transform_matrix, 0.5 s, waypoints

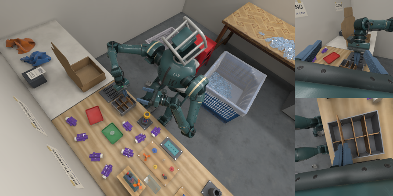R 415 -127 94, 0 41 -91, 100 0 0, 1. L 401 12 277, 47 -88 -7, -84 -42 -34, 110. Base. Camera 784 319 1098, -41 -28 -87, -71 70 11
right matrix: 0.000 1.000 -0.005 0.415 0.910 0.002 0.414 -0.127 0.414 -0.005 -0.910 0.094; gripper: 0.001
left matrix: -0.269 -0.841 0.469 0.401 -0.218 -0.421 -0.881 0.012 0.938 -0.339 -0.070 0.277; gripper: 0.110
base: 0.000 0.000 0.000

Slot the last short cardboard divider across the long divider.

right matrix: 0.000 1.000 -0.004 0.415 0.910 0.002 0.414 -0.127 0.414 -0.004 -0.910 0.052; gripper: 0.000
